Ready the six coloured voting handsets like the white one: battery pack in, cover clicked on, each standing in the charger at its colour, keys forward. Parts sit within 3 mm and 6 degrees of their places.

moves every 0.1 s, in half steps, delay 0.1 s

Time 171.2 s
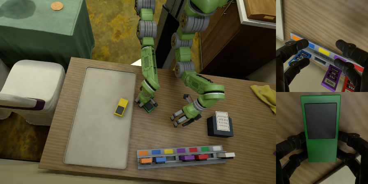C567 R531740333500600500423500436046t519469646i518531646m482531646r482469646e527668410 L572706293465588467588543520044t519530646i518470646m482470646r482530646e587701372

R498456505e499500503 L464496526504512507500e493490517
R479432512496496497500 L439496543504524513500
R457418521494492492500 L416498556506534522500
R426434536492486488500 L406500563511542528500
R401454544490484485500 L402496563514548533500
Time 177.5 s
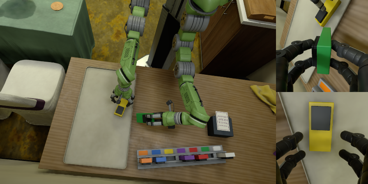C567 R497729326494598483406500533061t519462646i518539647m482539646r482461646e512667414 L540708293430571509567561542024t518519646i518480646m482480646r482519646e583686362

L614488456516446463500
L620488464514446464500
R502498504500500500500 L621490470515446466500
L622490472513446467500
L622490472514446469500
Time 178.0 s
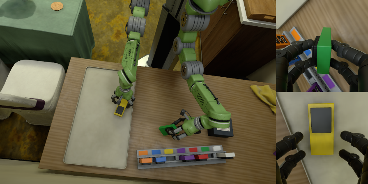C567 R497729326493598482406500534061t519462646i518539647m482539646r482461646e512668414 L571707282456589492552533579024t518519646i518480646m482480646r482519646e590678358

Re501500497 L622490472512448470500e524464477
L622490472508450471500
L622492472507452474500
R500500504 L619492466508456476500
L615494457506460477500
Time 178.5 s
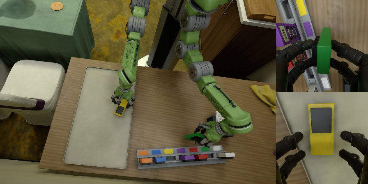C567 R497729326494598482406500534061t519462646i518539647m482539646r482461646e512668415 L604706273483598488517514598024t518519646i518480646m482480646r482519646e598669350

L587500437504466480500
L557506416503472483500
L529506419500482487500
L511502437
L503500465
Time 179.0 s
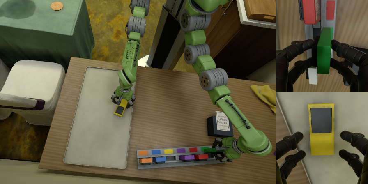C567 R497729326493598482406500534061t519462646i518539647m482539646r482461646e512668415 L622708255499600493494507600024t518519646i518480646m482480646r482519646e603656333

hold
L499496503
hold
hold
hold
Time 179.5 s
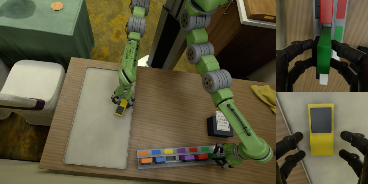C567 R497729326493598482406500534061t519462646i518539647m482539646r482461646e512668415 L622708251500600491494509599024t518519646i518480646m482480646r482519646e603655332

L497496504
hold
hold
hold
R502516508 L501504506501498497500
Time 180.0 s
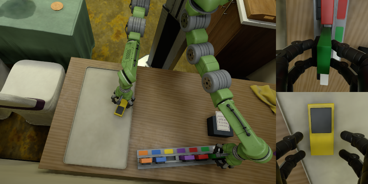C567 R497729326494598482406500534061t519462646i518539647m482539646r482461646e512668415 L622708251500600491494509599024t518519646i518480646m482480646r482519646e602655332

R505534511t500502500i500498500m500498500r500503500 L502512508502498495500
R504542507t500506499i500492499m500492499r500508499e501512502 L501522506e496520497
R500534500t500502500i500498500m500498500r500502500e500510491 L500528504e500512496
R498522501t500504500i500495500m500495500r500505500 L500530504
R499508503t500504501i500496501m500496501r500504501 L500524504
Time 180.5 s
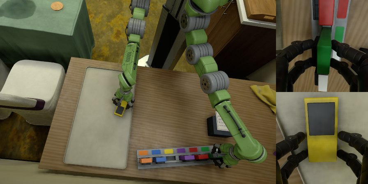C567 R498738326494598482406500534052t519466646i518534646m482534646r482466646e512672415 L622715251503600492494509599024t518519646i518480646m482480646r482519646e602659332

Ri500495500 L499516507
Rt499500500i500499500m500499500r500501500 L499510507
Rt500509498i500486497m500486497r500513497
Rt500518495i500474492m500474492r500526492
Rt500524493i500466488m500466488r500534488
Ri500468488m500468488
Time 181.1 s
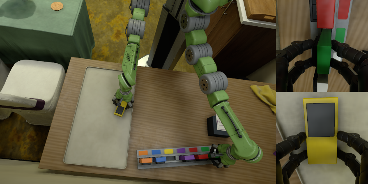C567 R498739326494598482406500534046t518469646i518531646m482531646r482469646e512672415 L622718251503600491494509599024t518519646i518480646m482480646r482519646e602660332

Rr500532489
hold
hold
Rt500522493m500468489 L501498506
hold
Li500531485m500531485r500472487
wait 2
R502480504 Lt500489496i500516494m500517494r500485495
R499458507500496500500 L499496507t500499500i500500501m500500501r500499500e499506498
R490430516493474499500 Lt500501500i500499500m500499500r500501500e500510496
R478418533485448501500 Lt500501500i500499500m500499500r500501500
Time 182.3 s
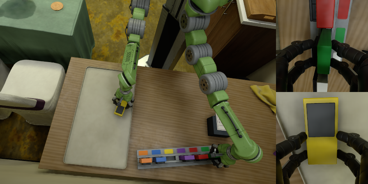C567 R497731327495598480404501527046t518469646i518531646m482531646r482469646e511672417 L622717251503600492494509599027t518521646i518478647m482478647r482521646e602662332

R464428553477428502500e473550569 Lt500502499i500499499m500499499r500502499e501498497
R453452568473416504500e467566578 Lt500502500i500498500m500498500r500502500e501494497
R448466572469412510500 L500496504t500508500i500492500m500492500r500508500
R449468569465414515500 L499490503
R448470572463418516500 L502472504i500495500m500495500
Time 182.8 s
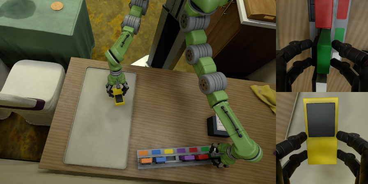C567 R486717343512589457411490456046t518469646i518531646m482531646r482469646e504687438 L622717252503600492494509599040t518528646i518472646m482472646r482527646e602661332

R448470572464426518500 L497454508i500498500
R456474561472446516500 L468446527500494509500
R468482544480466510500 L438454550500490518500
R483490524489482505500 L416472565500488527500e478530551
L403490574502486532500
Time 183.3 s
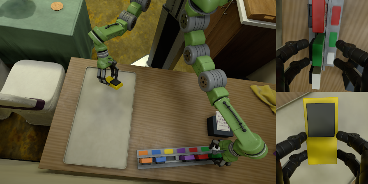C567 R476712355523580445439468428046t518469646i518531646m482531646r482469646e499693450 L611706260492599490487509599044t518530646i518470646m482470646r482530646e599663339

R502498504 L400498578506486535500
L398500579511486537500
L398500579516484541500e482510553
L396500579519484544500e483516548
Re497504495 L399500576523488542500e485516543
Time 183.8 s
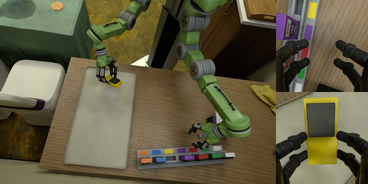C567 R476712355523580445439468427046t518469646i518531646m482531646r482469646e499693450 L583706280462592494472494596044t518530646i518470646m482470646r482530646e593668357

L397500577527490542500e485520538
Re498504496 L397502577531490541500e484528532
L396500575534492539500e481524529
Re500496500 L398500574538496537500e481526525
L398500574542498535500
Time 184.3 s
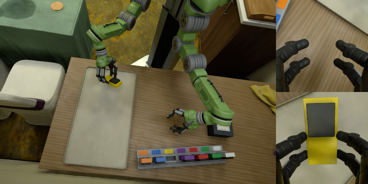C567 R476712355523580445439468427046t518469646i518531646m482531646r482469646e499693450 L558705297435576510470463588044t518530646i518470646m482470646r482530646e588675367

L396500575542500531500
L395500576543502528500
L395500576541506525500
L395500576542508522500
L395500576540510518500
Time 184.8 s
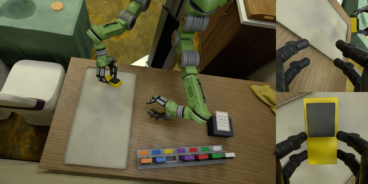C567 R476712355523580445439468427046t518469646i518531646m482531646r482469646e499693450 L530705317420550534484429568044t518530646i518470646m482470646r482530646e581678374

L395500576537510516500
L397500577532510511500
L402500572529508508500
L422498558521506507500
L447500542513504505500
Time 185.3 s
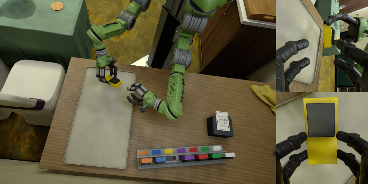C567 R476712355523580445439468427046t518469646i518531646m482531646r482469646e499693450 L503705336420529553497411545044t518530646i518470646m482470646r482530646e573682378

L473500522508502503500
hold
hold
hold
L500498504
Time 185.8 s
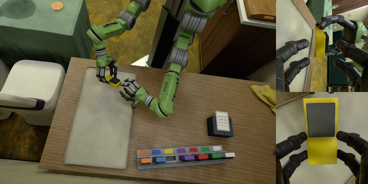C567 R477712355523580445439468427046t518469646i518531646m482531646r482469646e499693450 L498705340420525555499409541044t518530646i518470646m482470646r482530646e572683379

hold
L490502512
Ri499469489m499468489r499532489 L474510524501500502500
L462514532t500499500i500501500
L460512533t500494499i500509498m500509498r500492499
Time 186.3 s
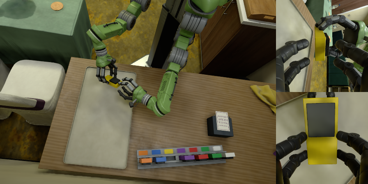C567 R476712355523580445439468427046t518469646i518531646m482531646r482469646e499693450 L492707345420524555500408540043t518529646i518471646m482470646r482530646e571684381

L468508527t500498500i500502500m500502500r500499500
L483504515500500500500t500494500i500506500m500506500r500494500
L495500507t500497501i500503501r500497501
Lt500496501m500504501
Lt500496500i500504500m500504500r500496500
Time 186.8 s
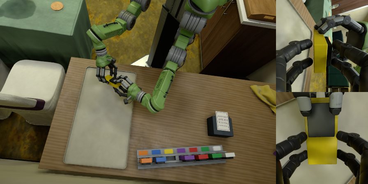C567 R477712355523580445439468427046t518469646i518531646m482531646r482469646e499693450 L489708347420524555500408540029t518522647i518478646m482478647r482523646e570685383

Lt500495500i500505500m500504500r500495500
Lt500498500m500501500r500495500
Lt500492497i500511496m500512496r500490496
Lt500483493i500523490m500524490r500478491
Lt500477489i500532484m500533484r500469485
Ri499469489m499468489r499532488
Ri499469489m499468489r499532488 L503498501
Ri499469489m499468489r499532488 Lr500471486
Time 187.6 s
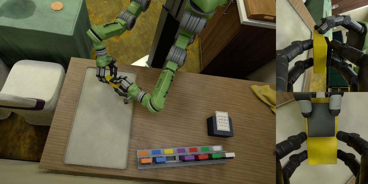C567 R477712355523580445439468427046t518469646i518531646m482531646r482469646e499693450 L489708347420524555500408540024t518519646i518480646m482480646r482519646e570685383

Ri499469489m499468489r499532489
Ri499469489m499468489r499532489
Ri499469489m499468489r499532489
Rt500517495i499476493m499475493r499525493
R501498502t500506499i500491499m500491499r500509499 L503496501
Rt500499500i500501500m500501500r500499500 L504496500
Rt500499500i500501500m500501500r500499500 Le498506496
Rt500498500i500502500m500501500r500499500
Rt500498500i500502500m500502500r500498500
R498494505t500495500i500505500m500505500r500495500 L501496502
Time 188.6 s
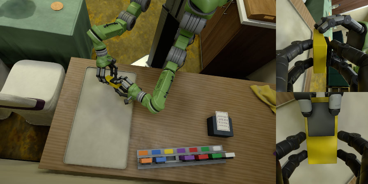C567 R477712355523580445439468427052t518466646i518534647m482534647r482466646e499694450 L489708347420524555500408540024t518519646i518480646m482480646r482519646e570686383

R495478518t500495500i500505500m500506500r500494500
R491456531 L504498500
R487446537m500502500r500498500 L517500489495502503500
R486450536 L535500472485504505500
R491470522502500499500i500501500 L554498442459510511500
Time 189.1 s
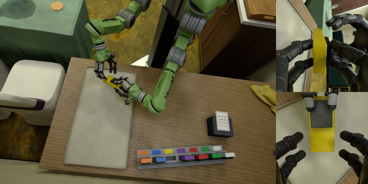C567 R474703361523580445439467428061t518461646i518538647m482539647r482461646e498690452 L492708345421525555501410543024t518519646i518480646m482480646r482519646e571686381

R497488508 L569494422431516518500
L571490412415524522500
L570488415409530522500
L563488420405538520500
L560488426406542517500
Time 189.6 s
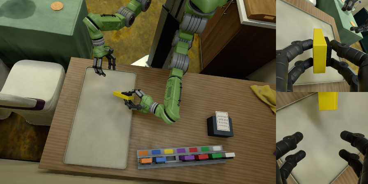C567 R474701362523580445439468427061t518461646i518539647m482539647r482461646e497688452 L509707323425546547528458586024t518519646i518480646m482480646r482519646e573683368

L555488431407546514500
L554488433410552511500e504482462
L553488434411556505500e503464465
L551488435415560504500e501462466
Re499500498 L550490438420566499500e500464469
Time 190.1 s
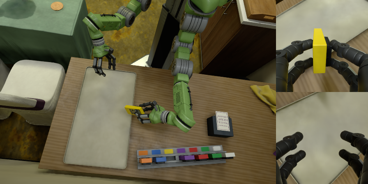C567 R474700362523580445439468427062t518461646i518539647m482539647r482461646e497688452 L524706303437571531568532566023t518519646i518480646m482480646r482519646e575677358

L550492438424570495500e498470468
L551488435427574491500e498474468
L551490435431576487500e496476469
L551490435436580482500e494474470
L553490434441584480500e493476468
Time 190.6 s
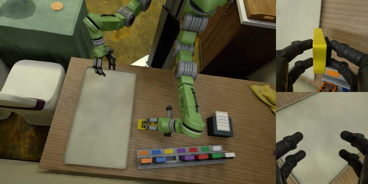C567 R474701362523580445439468427062t518461646i518539647m482539647r482461646e497688452 L538705285457589514588545483023t518519646i518480646m482480646r482519646e575669350

Re498498496 L555488431447588474500e491482460
L557488425453588472500
L559488420458590469500
L563490416465590466500
L568494411474584466500
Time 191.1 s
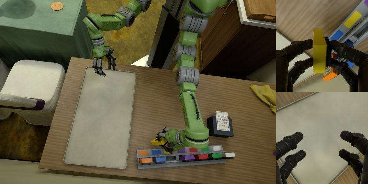C567 R474701362523580445439468427062t518461646i518539647m482539647r482461646e497688452 L554703264484599499546506412023t518519646i518480646m482480646r482519646e573666336

L565500415481570469500
L547516441488542479500e504476471
L526528472491516491500e503492492
L509522491e502506499
hold
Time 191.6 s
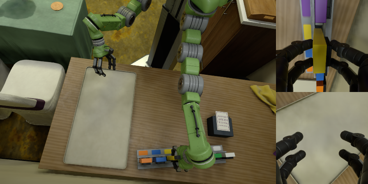C567 R474701362523580445439468427062t518461646i518539647m482539647r482461646e497688453 L567707248500600492505492400023t518519646i518480646m482480646r482519646e574662328

hold
L500498504
hold
hold
hold
